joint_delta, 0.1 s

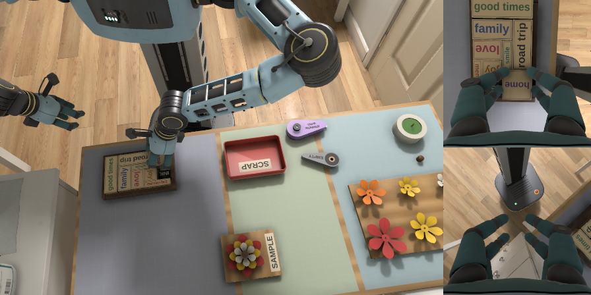R joints 90 69 -105 128 106 -80 -6, 290 -193 93, -37 21 -91, 49 87 0, 26, tips 19 -21 131, 19 21 131, -19 21 131, -19 -21 131. L joints 96 45 -120 126 -108 44 -79, 370 54 46, 11 -39 -92, -97 -26 -1, 25, tips 19 22 130, 19 -19 129, -19 -32 131, -19 32 131. Torso joints 677. Base. Camera 703 312 825, -43 -9 -90, -12 99 -5

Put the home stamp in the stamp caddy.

R500500500500500500500501t500501500i500500500m500499500r500501500 L498500499495507498492499t500500500i500500499m500513498r500488498 B500500500
